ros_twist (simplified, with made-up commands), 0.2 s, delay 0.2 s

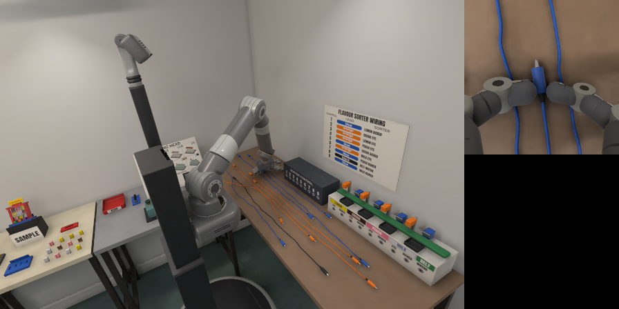R 598 416 10, 24 51 -83, 95 -29 9, 9, tips 0 -18 158, 30 122 160, 0 15 161, -30 124 157. Base. Camera -148 -779 882, 36 82 -45, 88 -46 -14

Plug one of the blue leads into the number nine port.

twist: {linear: {x: -0.001, y: -0.001, z: -0.002}, angular: {x: 0.00, y: 0.00, z: 0.00}}
gripper: {position: 0.000}
thumb: {thumb_x: 0.000, thumb_y: 0.015, thumb_z: -0.011}
index: {index_x: 0.000, index_y: -0.011, index_z: 0.007}
middle: {middle_x: 0.000, middle_y: -0.020, middle_z: -0.013}
ring: {ring_x: 0.000, ring_y: -0.017, ring_z: 0.015}
cmd_vel: {linear: {x: 0.000, y: 0.000}, angular: {z: 0.00}}
